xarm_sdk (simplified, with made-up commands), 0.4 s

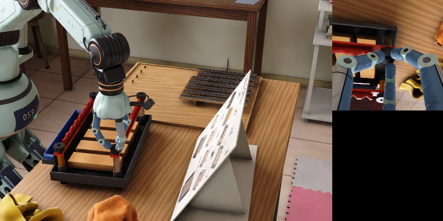R 541 -327 924, 0 -1 -100, -25 -97 1, 16, tips 0 -14 145, 16 5 146, -11 12 146. Base. Camera 1010 -1247 1585, -30 82 -48, 94 33 -1
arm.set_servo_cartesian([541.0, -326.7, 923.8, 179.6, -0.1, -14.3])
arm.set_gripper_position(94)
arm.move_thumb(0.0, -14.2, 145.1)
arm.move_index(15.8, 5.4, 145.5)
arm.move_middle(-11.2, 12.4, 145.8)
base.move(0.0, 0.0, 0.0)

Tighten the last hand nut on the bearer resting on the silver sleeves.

arm.set_servo_cartesian([540.8, -326.6, 925.8, 179.7, 0.0, -14.4])
arm.set_gripper_position(211)
arm.move_thumb(0.0, -25.9, 146.7)
arm.move_index(22.1, 13.2, 147.1)
arm.move_middle(-22.8, 12.3, 146.5)
base.move(-0.1, -0.1, 0.0)
